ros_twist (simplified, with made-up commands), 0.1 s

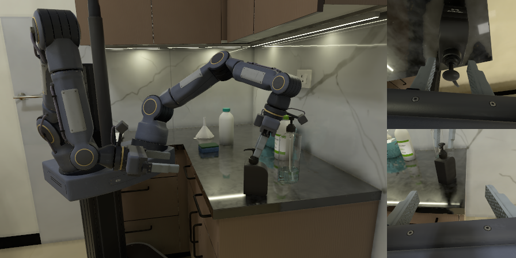R 426 -43 158, 46 86 -21, 88 -47 0, 101. L 545 230 148, -30 -17 -94, 50 -87 0, 48. Base. Camera 965 -485 411, -69 69 -22, 71 70 -3

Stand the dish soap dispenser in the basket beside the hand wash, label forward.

right_twist: {linear: {x: 0.000, y: 0.000, z: 0.000}, angular: {x: 0.00, y: 0.00, z: 0.00}}
right_gripper: {position: 0.101}
left_twist: {linear: {x: -0.020, y: -0.010, z: -0.066}, angular: {x: 0.00, y: 0.00, z: 0.00}}
left_gripper: {position: 0.048}
cmd_vel: {linear: {x: 0.000, y: 0.000}, angular: {z: 0.00}}
